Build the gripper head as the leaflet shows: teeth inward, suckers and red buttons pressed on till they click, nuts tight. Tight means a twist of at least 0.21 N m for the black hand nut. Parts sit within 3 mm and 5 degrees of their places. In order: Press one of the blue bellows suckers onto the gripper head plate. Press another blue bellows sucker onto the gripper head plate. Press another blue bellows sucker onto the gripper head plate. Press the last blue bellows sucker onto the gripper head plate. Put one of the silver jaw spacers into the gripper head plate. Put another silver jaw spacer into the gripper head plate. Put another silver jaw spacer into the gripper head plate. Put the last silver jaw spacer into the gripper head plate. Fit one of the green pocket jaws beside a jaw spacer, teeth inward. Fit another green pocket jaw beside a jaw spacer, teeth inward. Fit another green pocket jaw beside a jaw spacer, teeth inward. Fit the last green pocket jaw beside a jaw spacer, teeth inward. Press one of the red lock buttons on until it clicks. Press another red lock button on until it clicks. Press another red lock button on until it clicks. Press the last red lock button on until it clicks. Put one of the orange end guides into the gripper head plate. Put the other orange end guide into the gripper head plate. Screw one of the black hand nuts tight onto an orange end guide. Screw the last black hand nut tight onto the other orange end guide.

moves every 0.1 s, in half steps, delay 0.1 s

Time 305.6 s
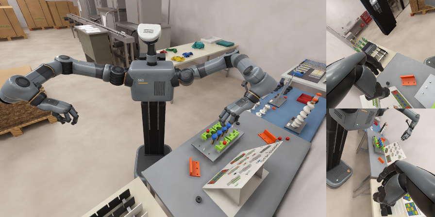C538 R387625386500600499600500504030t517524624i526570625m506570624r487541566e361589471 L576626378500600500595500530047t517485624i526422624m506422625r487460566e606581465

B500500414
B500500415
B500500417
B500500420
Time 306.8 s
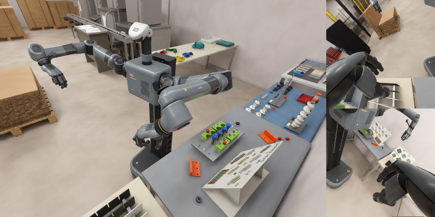C538 R341625471500600499581500442030t517524624i526570625m506570624r487541566e372589552 L485626347500600500594500465047t517485624i526422624m506422625r487460566e564581399

L502500500 B500500459
R502500498 B500500465
B500500471
L502500500 B500500477
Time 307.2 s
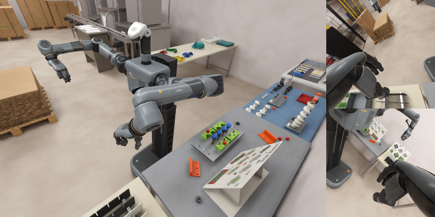C538 R340625488499600499574500433030t517524624i526570625m506570624r487541566e379589564 L468626348500600500589500454047t517485624i526422624m506422625r487460566e553581391

B500500483
R500500498 L504500498 B500500489
hold
B497500499
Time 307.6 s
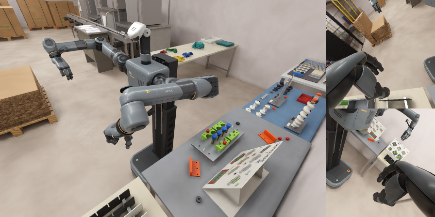C538 R339625494499600499571500429030t517524624i526570625m506570624r487541566e382589567 L462625349500600500587500450047t517485624i526422624m506422625r487460566e549581389

B490500501
B482500501
B475500501
B468500500
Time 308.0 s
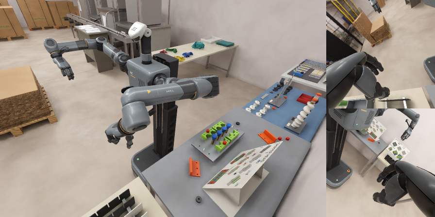C538 R343626497500600500571500430030t517524624i526570625m506570624r487541566e387589572 L465626352500600500587500450047t517485624i526422624m506422625r487460566e555581393

B461500500
L502498502 B454500500
B448500500
R504498502 B444500500
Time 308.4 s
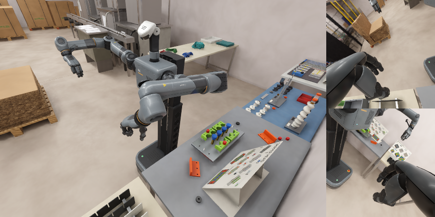C538 R356625508500600500571500430030t517524624i526570625m506570624r487541566e401589584 L479626363500600500587500450047t517485624i526422624m506422625r487460566e569581406

B439500500
B435500500
B432500500
B430500500
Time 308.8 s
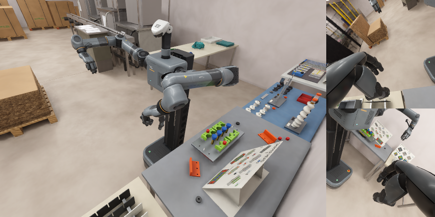C538 R380625528499600500571500430030t517524624i526570625m506570624r487541566e422589602 L503626383500600500587500450047t517485624i526422624m506422625r487460566e590581424

B428500500
B427500500
B428500500
B429500500
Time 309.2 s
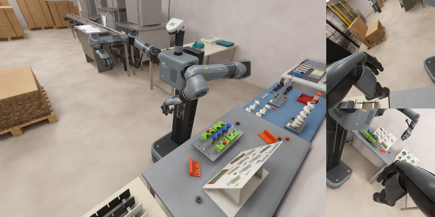C538 R401625546499600500571500430030t517524624i526570625m506570624r487541566e446589622 L523625401500600500587500450047t517485624i526422624m506422625r487460566e614581444

B430500500
B433500500
B437500501
B441500501
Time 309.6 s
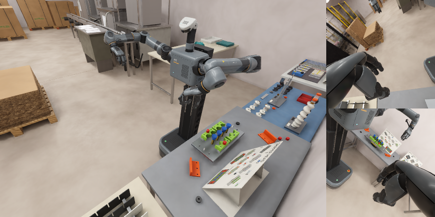C538 R424625565499600499571500430030t517524624i526570625m506570624r487541566e468589641 L546625420500600500587500450047t517485624i526422624m506422625r487460566e636581462

B445500500
B451500500
B457500500
B463500500
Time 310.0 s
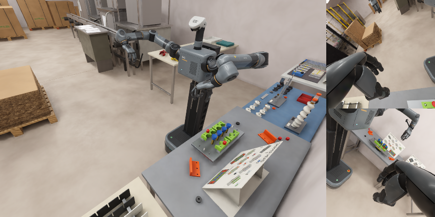C538 R443625581499600499571500430030t517524624i526570625m506570624r487541566e484589654 L566625437500600500587500450047t517485624i526422624m506422625r487460566e652581477

B470500500
B478500500
B485500500
B493500500
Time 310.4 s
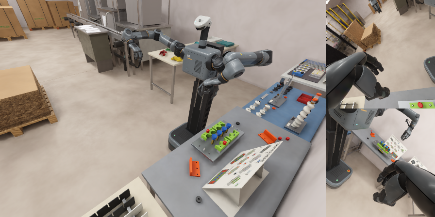C538 R450625588499600499571500430030t517524624i526570625m506570624r487541566e492589661 L573625443500600500587500451047t517485624i526422624m506422625r487460566e660581483

B498500504
B500500515
B500500530
R504498498 L504500500 B501500544
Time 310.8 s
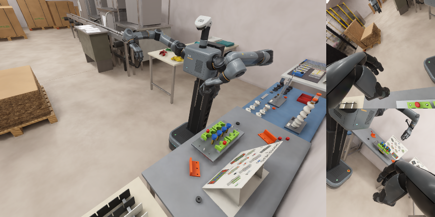C538 R450625585499600499573500431030t517524624i526570625m506570624r487541566e490589657 L577625443500600500588500453047t517485624i526422624m506422625r487460566e665581486

R506496496 L508500498 B500500555
B500500563
B500500570
L502500500 B500500574
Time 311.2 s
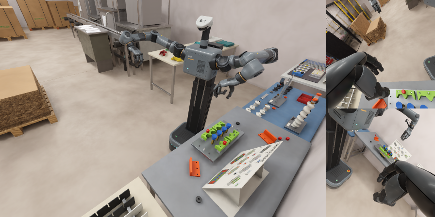C538 R454625560499600499583500445030t517524624i526570625m506570624r487541566e479589637 L602625441500600500595500468047t517485624i526422624m506422625r487460566e682581500

B500500576
R502500500 B500500576
B500500573
B500500567
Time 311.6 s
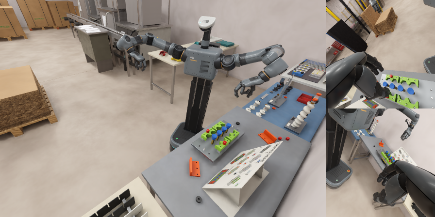C538 R464625528500600499593500464030t517524624i526570625m506570624r487541566e471589609 L635626446500600500599500490047t517485624i526422624m506422625r487460566e700581521

B500500558
L496498502 B500500547
R496500502 B500500535
R496500504 B500500522
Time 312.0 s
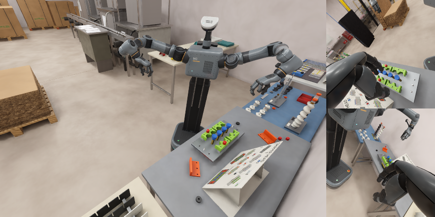C538 R477625506500600499598500481030t517524624i526570625m506570624r487541566e470589590 L659625455500600500600500507047t517485624i526422624m506422625r487460566e709581537

L496500500 B500500509
R496500504
hold
R498500500
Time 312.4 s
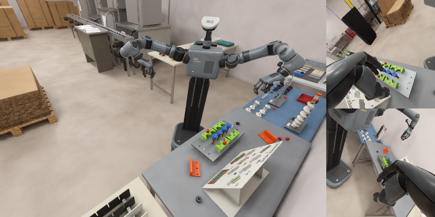C538 R477625504500600499599500483030t517524624i526570625m506570624r487541566e470589588 L661626456500600500600500509047t517485624i526422624m506422625r487460566e709581539

hold
R502500500
hold
hold
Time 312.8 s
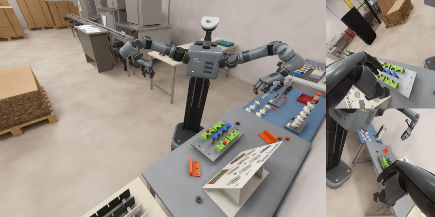C538 R477625504500600499599500483030t517524624i526570625m506570624r487541566e470589588 L661626456500600500600500509047t517485624i526422624m506422625r487460566e709581539

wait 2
L498502500
L492506498502500498500
L486512496504500494500
L482516496504500492500
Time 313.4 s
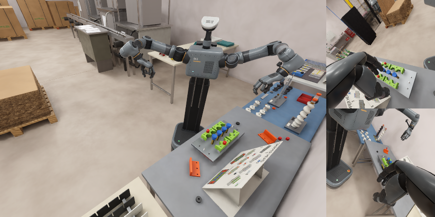C538 R477625505500600499599500483030t517524624i526570625m506570624r487541566e470589588 L660626456501600501600499509047t517485624i526422624m506422625r487460566e710583537

L480520494504500492500
L478522494504498494500
L478524494504494494500e506536478
L482524492502490494500e506544478
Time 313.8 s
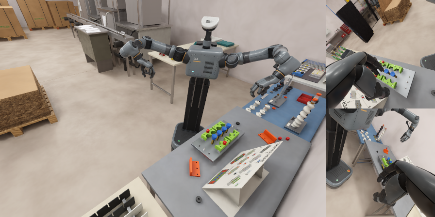C538 R477625504500600499599500483030t517524624i526570625m506570624r487541566e470589588 L655631454507600505599493510047t517485624i526422624m506422625r487460566e710588532

L488526490502486496500e510556482
L496520488500482500500e512558490
L508514488500476500500e514560500
L522512490500470502500e516566510
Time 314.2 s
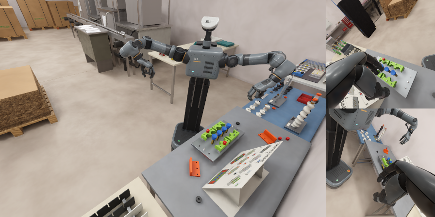C538 R477625504500600499599500483030t517524624i526570625m506570624r487541566e470589588 L654636452508599507597491524047t517485624i526422624m506422625r487460566e713600529

L536508491498464504500e517568524
L554504491496458504500e517562534
L570500494496454504500
L584498500496452504500
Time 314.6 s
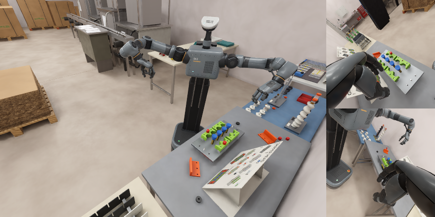C538 R477625504500600499599500483030t517524624i526570625m506570624r487541566e470589588 L663637450503600507588494548047t517485624i526422624m506422625r487460566e716614536

L594496506496450502500e513546556
L600492510496450502500e511534558
L600490516496452500500e509522558
L596488522496456498500e505520552
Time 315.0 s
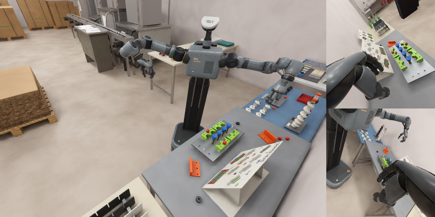C538 R477625504500600499599500483030t517524624i526570625m506570624r487541566e470589588 L686636452498600503560499580047t517485624i526422624m506422625r487460566e719623549

L585488524498462498500e503514546
L570490522498468498500e501510538
L554490519498474498500e501504532
L536492513498484498500e502500522
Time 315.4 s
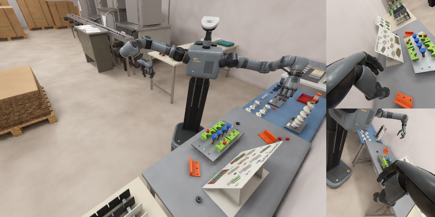C538 R477625504500600499599500483030t517524624i526570625m506570624r487541566e470589588 L701634457498600501540500592047t517485624i526422624m506422625r487460566e719625558

L516496506500492498500
L504498502
hold
hold
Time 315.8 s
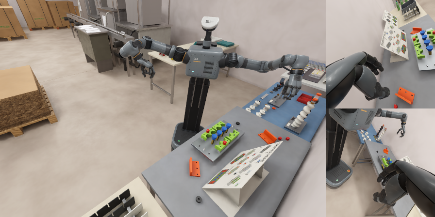C538 R477625504500600499599500483030t517524624i526570625m506570624r487541566e470589588 L704633458499600500535500594047t517485624i526422624m506422625r487460566e719625559

hold
L514516496t500495500i500504500m500505500
L528536493
L540562489t500495500i500504500m500505500
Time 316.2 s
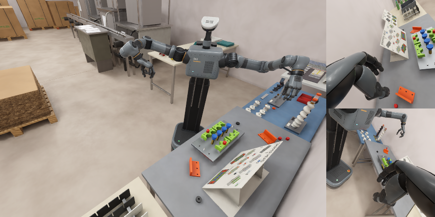C538 R477625505500600499599500483030t517524624i526570625m506570624r487541566e470589588 L707636457499600501535500594041t517482624i526425624m506425625r487460566e719626559

L544582487t500497500m500501500
L546596489t501489498i500506499m500505498r500499498
L546600489t500499500i500501500m500501500r500499500e494522510
L544600489t500492499i500504500m500505499r500500499e494520508
